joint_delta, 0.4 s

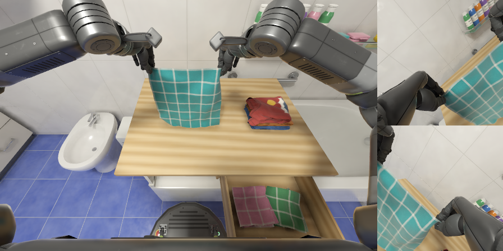R joints 93 42 -70 112 55 -80 57, 532 -115 1103, 24 5 -97, 95 20 24, 0, tips 14 40 125, 22 49 125, 4 47 125, -13 47 122, -28 49 109. L joints 103 45 -81 113 59 -75 61, 530 128 1110, 24 -4 -97, -95 18 -24, 0, tips 14 -39 125, 21 -51 126, 4 -47 126, -13 -47 122, -28 -49 110. Torso joints 283. Base. Head 0 50. Camera 93 0 1365, 61 0 -80, 0 -100 0

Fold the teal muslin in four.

R520502514521508472512500t502516495i498493497m501497498r500500500l500500500 L517508518515515487498500t502485495i499510496m501504498r500500500l500500500 B500500500
